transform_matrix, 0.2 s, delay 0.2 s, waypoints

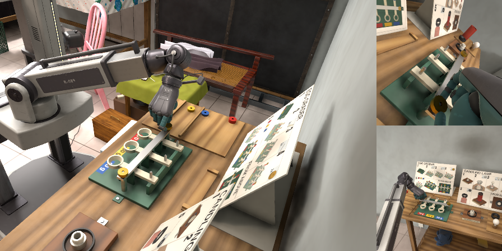R 598 115 71, 1 1 -100, 22 -97 -1, 2, tips 12 34 104, 18 69 106, 7 33 70, -8 28 65, -17 31 56. Base. Camera 1022 -488 658, -39 69 -61, 83 55 9
matrix: 0.975 0.223 0.006 0.598 0.223 -0.975 0.009 0.115 0.008 -0.007 -1.000 0.071; gripper: 0.002; thumb: 0.012 0.034 0.104; index: 0.018 0.069 0.106; middle: 0.007 0.033 0.070; ring: -0.008 0.028 0.065; little: -0.017 0.031 0.056
base: 0.000 0.000 0.000

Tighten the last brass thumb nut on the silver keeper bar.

matrix: 0.972 0.236 -0.002 0.601 0.236 -0.972 0.005 0.115 -0.001 -0.005 -1.000 0.073; gripper: 0.006; thumb: 0.013 0.030 0.103; index: 0.017 0.072 0.105; middle: 0.007 0.032 0.071; ring: -0.008 0.028 0.064; little: -0.017 0.031 0.057
